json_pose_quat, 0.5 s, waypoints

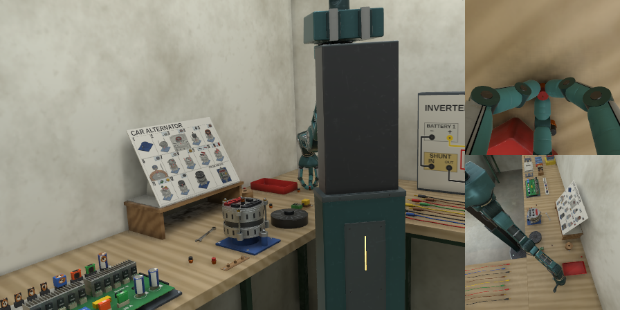R 653 -30 19, 0 0 -100, -94 35 0, 8, tips 0 -12 151, 11 6 152, -11 6 152. Base. Camera -1363 409 552, 98 -5 -18, -6 -100 -6
{"arm": {"position": [0.653, -0.030, 0.019], "rotation": [0.001, 0.569, -0.822, 0.001], "gripper": 0.008, "thumb": [0.000, -0.012, 0.151], "index": [0.011, 0.006, 0.152], "middle": [-0.011, 0.006, 0.152]}, "base": [0.000, 0.000, 0.000]}

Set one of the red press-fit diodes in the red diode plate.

{"arm": {"position": [0.652, -0.028, 0.029], "rotation": [0.001, 0.571, -0.821, 0.001], "gripper": 0.000, "thumb": [0.000, -0.006, 0.148], "index": [0.003, 0.001, 0.147], "middle": [-0.002, 0.001, 0.147]}, "base": [0.000, 0.000, -0.001]}
